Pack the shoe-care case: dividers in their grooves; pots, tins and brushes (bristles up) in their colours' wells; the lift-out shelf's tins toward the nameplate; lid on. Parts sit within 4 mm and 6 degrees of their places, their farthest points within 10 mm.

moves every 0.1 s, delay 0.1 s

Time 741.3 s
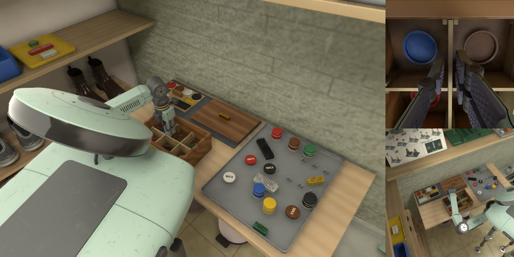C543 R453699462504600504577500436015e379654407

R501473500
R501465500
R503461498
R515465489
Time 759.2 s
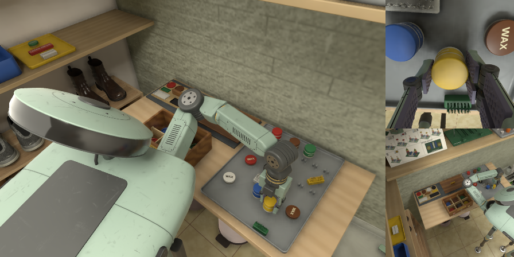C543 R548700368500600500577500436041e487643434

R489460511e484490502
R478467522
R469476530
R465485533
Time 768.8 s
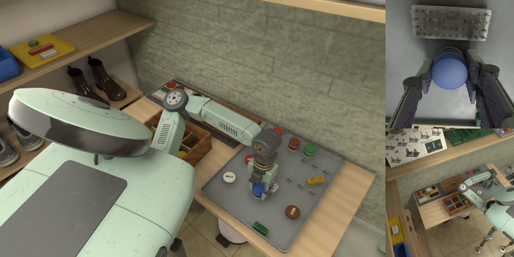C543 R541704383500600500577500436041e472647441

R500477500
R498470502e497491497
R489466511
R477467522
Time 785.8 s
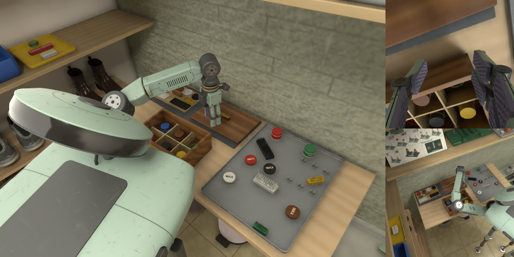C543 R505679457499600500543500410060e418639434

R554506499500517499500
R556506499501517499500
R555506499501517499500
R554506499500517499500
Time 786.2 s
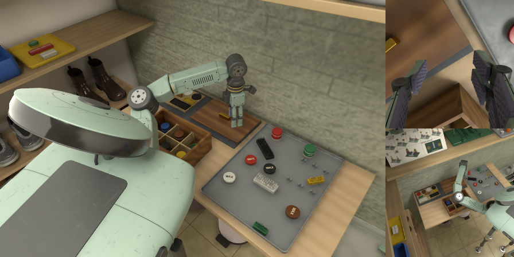C543 R529681456500600500519500402060e440641440

R556506499500518499500
R555506499501517500500
R555506499501517499500
R554506499501517499500
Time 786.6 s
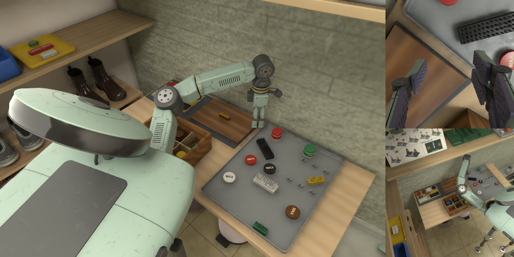C543 R553684456499600499493499400060e464644441

R552509499500516499500
R541517500501512499500
R527525501501508499500
R512522502501504499500
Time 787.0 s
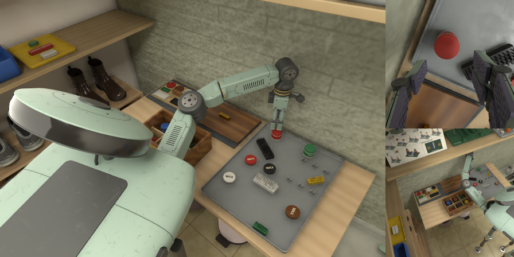C543 R572689455499600500473500404060e485647437

R503515501
R500507501
R499502501500500500500
hold
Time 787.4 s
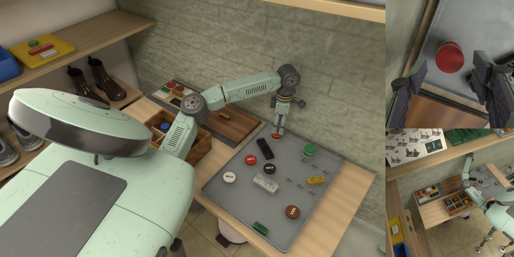C543 R574695455500600500471500404060e487651437

R500500500
R500501500
R500506500
R499511500
R500517500
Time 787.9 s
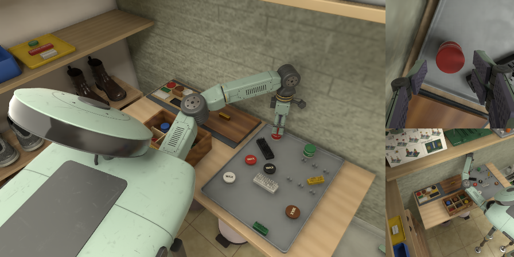C543 R574695455500600500471500404060e487651437

R500520500
R500518500
R500512500
R500506500
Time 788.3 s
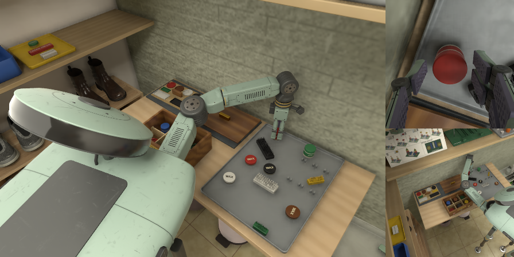C543 R574703455500600500471500404060e486655439

R500502500
hold
R500500500500500500472
hold
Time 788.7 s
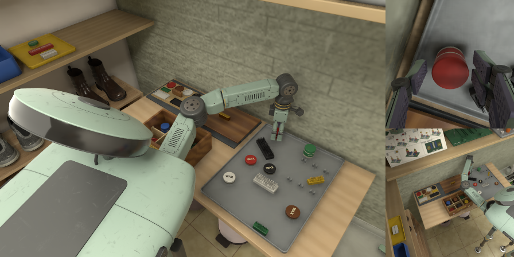C543 R574705455500600500471500404060e486656439

hold
hold
hold
hold
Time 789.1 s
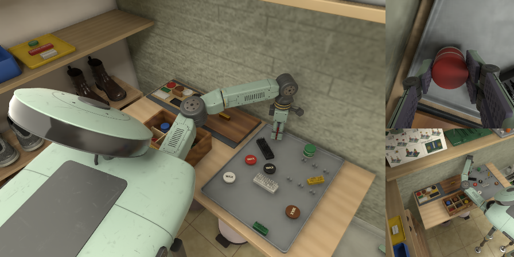C543 R574705455500600500471500404041e486656439

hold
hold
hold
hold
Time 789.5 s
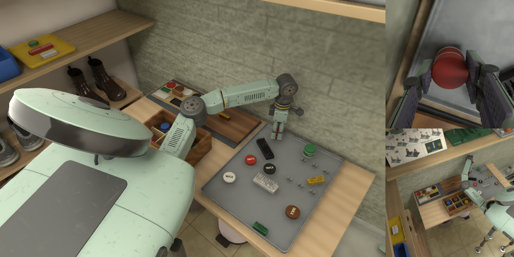C543 R574705455500600500471500404041e486656439

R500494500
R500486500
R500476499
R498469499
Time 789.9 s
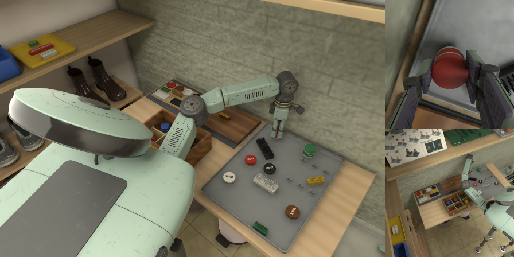C543 R574701455500600500471500404041e486654439

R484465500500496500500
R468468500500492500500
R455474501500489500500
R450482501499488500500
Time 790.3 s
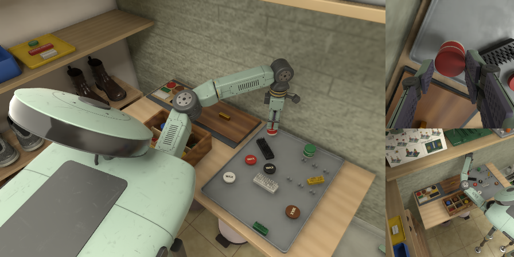C543 R565687455500600501478501402042e480647439

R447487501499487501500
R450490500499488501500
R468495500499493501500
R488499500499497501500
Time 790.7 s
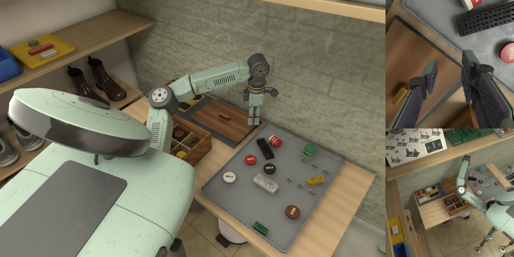C543 R544681455501600501495501400032e459642441

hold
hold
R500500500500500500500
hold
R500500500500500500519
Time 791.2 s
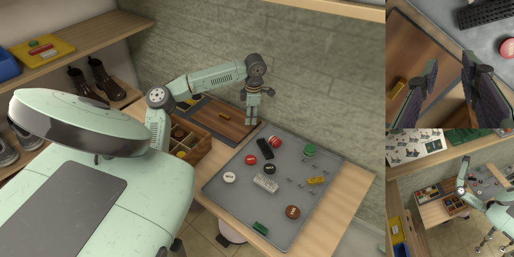C543 R543681455500600500496500400032e456642441

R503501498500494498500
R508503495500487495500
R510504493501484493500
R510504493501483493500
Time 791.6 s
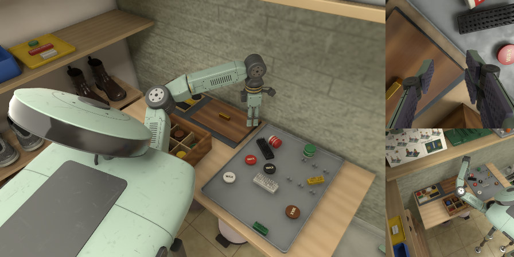C543 R545682454503600500505500400046e456642442

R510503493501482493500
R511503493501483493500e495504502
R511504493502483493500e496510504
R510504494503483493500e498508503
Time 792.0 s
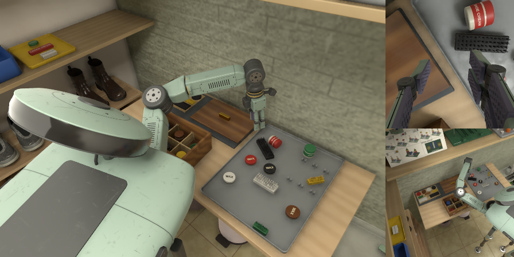C543 R549683451513599504531500405051e453642442

R510503494503483494500e498503501
R510503494503483494500e501503501
R510504494504483494500e503508503
R510504494504483494500e505505502
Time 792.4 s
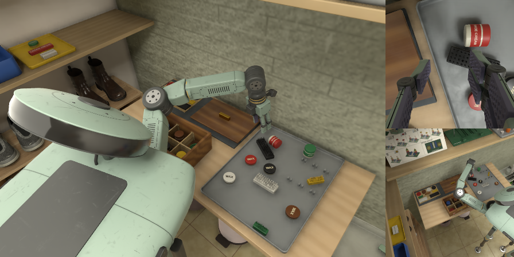C543 R553685449520597513554500416051e453645443

R510503493505483495500
R510503493505483495500
R510503494505483495500e511498498
R509504494505483495500e515506501
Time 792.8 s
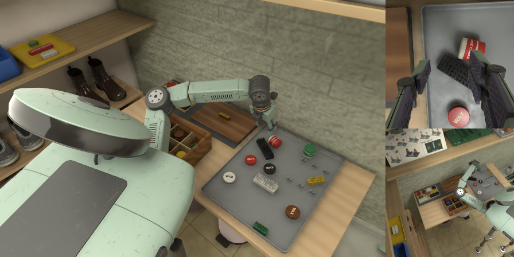C543 R558686446523594525573500432051e455644442

R510503494506483496500e517503500
R510503494506483496500
R510503494506483497500
R509504494506483497500
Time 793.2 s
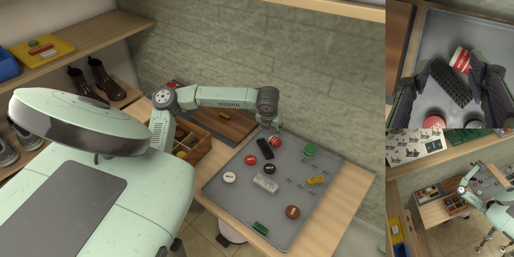C543 R562688443521590538588500453051e462644442

R509503493507483498500
R509503493507483498500
R509503493507482498500
R509503494507483499500
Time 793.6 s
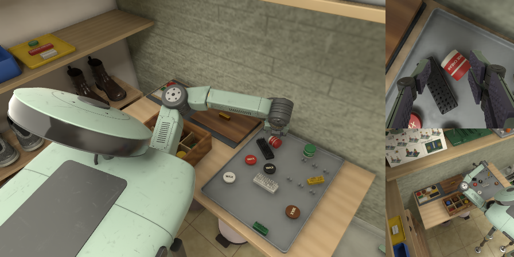C543 R566689440512585551597500476051e473640438

R510503494507483500500
R509503494506483500500
R509503493507482500500
R509504493507483500500
